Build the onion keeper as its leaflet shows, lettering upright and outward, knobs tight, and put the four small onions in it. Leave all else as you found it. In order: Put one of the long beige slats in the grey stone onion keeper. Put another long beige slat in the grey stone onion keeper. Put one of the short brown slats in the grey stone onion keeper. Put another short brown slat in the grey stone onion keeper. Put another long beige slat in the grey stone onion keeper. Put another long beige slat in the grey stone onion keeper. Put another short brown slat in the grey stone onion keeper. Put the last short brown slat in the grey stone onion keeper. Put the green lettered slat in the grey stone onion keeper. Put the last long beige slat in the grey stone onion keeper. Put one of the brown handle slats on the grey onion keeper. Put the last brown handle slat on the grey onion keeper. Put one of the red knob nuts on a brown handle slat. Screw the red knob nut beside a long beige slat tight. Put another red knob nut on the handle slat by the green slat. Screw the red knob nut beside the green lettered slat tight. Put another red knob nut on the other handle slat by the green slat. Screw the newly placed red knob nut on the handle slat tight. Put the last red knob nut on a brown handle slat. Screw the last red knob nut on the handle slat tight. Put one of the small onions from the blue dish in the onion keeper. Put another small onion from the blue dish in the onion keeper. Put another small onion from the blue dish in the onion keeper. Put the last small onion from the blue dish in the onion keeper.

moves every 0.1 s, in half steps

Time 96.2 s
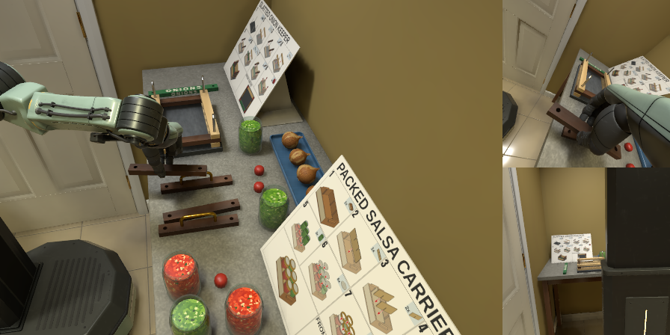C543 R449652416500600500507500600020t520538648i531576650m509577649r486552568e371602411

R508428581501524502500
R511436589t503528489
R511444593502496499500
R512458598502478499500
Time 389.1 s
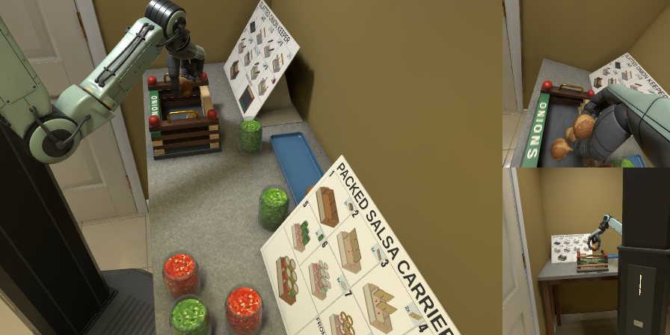C543 R452635478490599497530506595045t519524648i531588650m508588650r486552568e403610388

R438530534
R464524519
R484516508
R497508502
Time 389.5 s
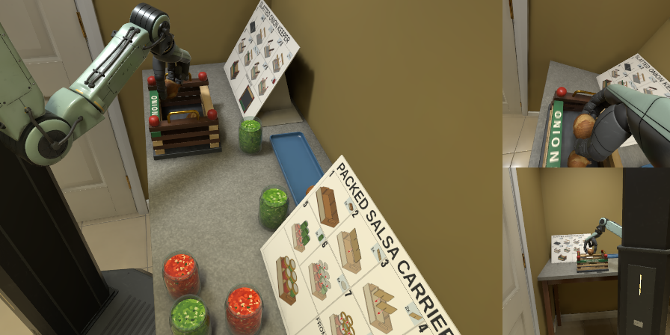C543 R443640483488599497530507595045t519524648i531588650m508587650r486552568e400610387

hold
hold
hold
R500514500
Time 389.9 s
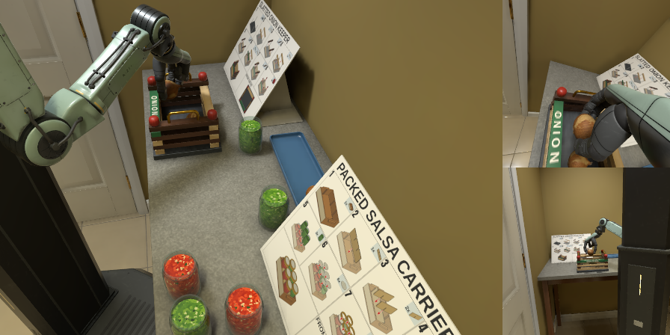C543 R443641483488599497530506595045t519524648i531588650m508587650r486552568e400610387

R500532500
R499552498
R499566498
R500570500
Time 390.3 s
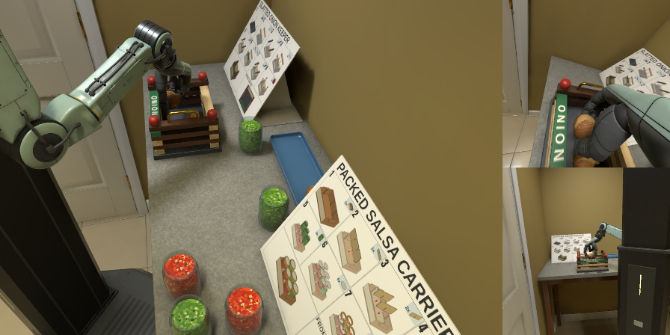C543 R443652483488599497530507595045t519524648i531588650m508587650r486552568e399610384

R500566500503500501500
R500556500
R499542498
R500526500t502515497
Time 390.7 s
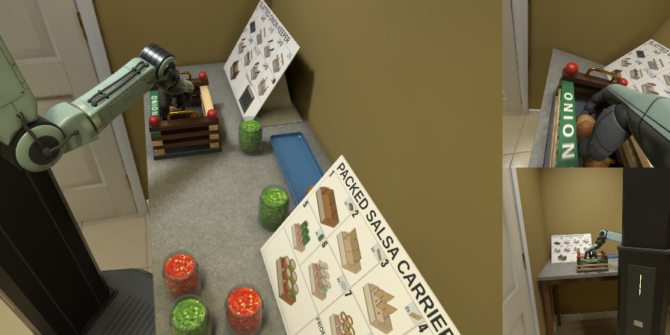C543 R443665483487599498530506595045t519524648i531588650m508587650r486552568e398611383

R500514500t502512498i500493499m500494499
Rt500504500i500498500m500498500
Rt499500500i500501500m500501500
R500500500t499500500
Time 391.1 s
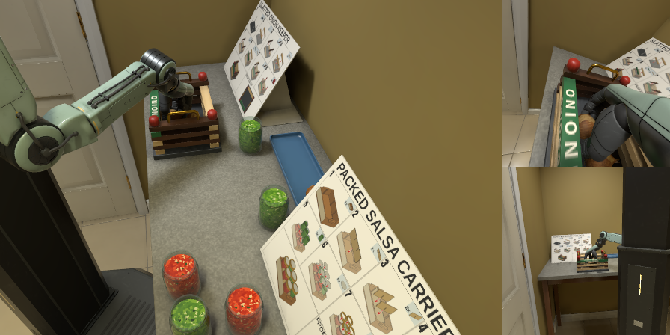C543 R443666483488599498530506595047t519522649i531589650m508588650r486552568e397611383

Rt500499500i500501500m500501500
Ri500501500m500501500
Rt500498500i499502500m500502500
hold
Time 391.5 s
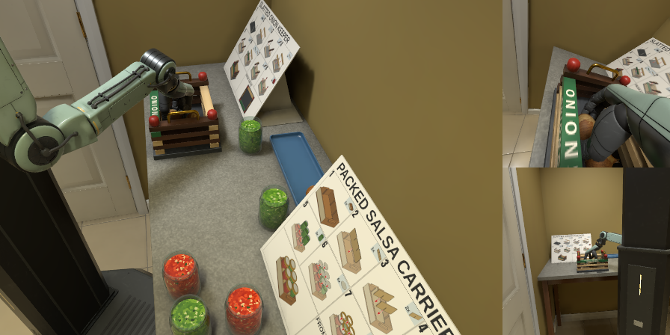C543 R443667483488599498530506595050t519521649i531591650m508590650r486552568e397611383

Rt500499500i500501500m500502500r500499501
Rr500498505
Rt501501500r500498507
Rr500499506
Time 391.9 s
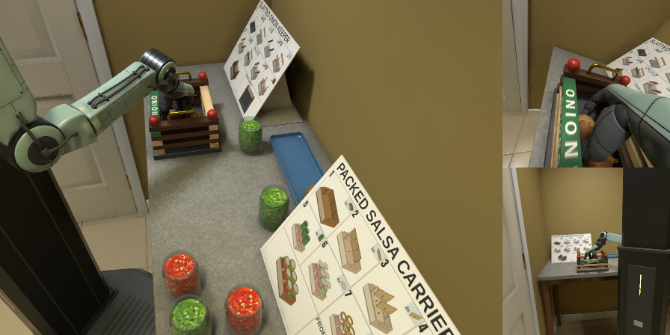C543 R443667483488599498530506595053t519520649i531592650m508592650r486550572e397611383

Rr500499505
hold
R500498500
R500484500
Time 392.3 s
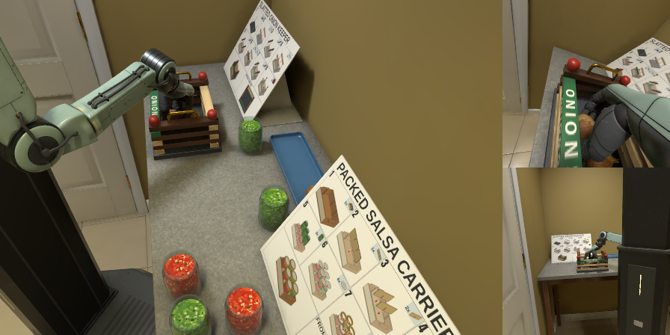C543 R443666483488599498530506595052t519521649i531592650m508592650r487549577e397611383

R500464500r500500501
R500440500
R502420499t500499500i500501500m500501500r500499502
R514418496497504499500t500495500i500505500m500504500
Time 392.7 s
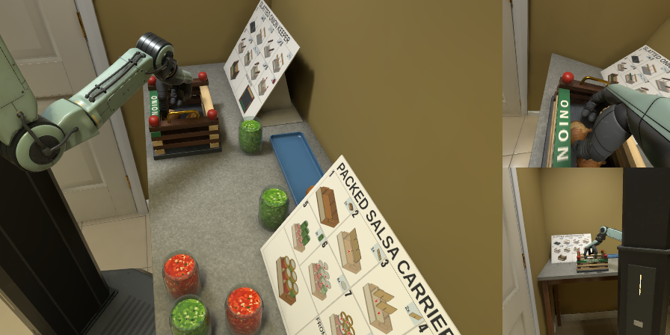C543 R443654483488599498530505595052t519521649i531592650m508592650r487549579e398611383

R531428492497512499500m500505500r500500501
R561446486497522499500t500496500
R587464479496530498500
R599474475496536498500
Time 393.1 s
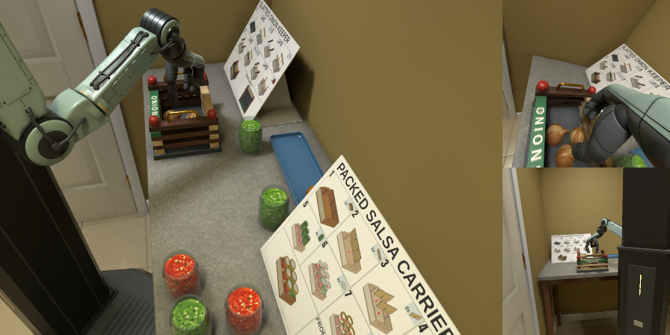C543 R455641480489599498545506589062t519516649i531597650m509597650r487548580e402610388

R602478473495538496500
R603480468495538496500
R604484465495538496500
R602488462495540496500
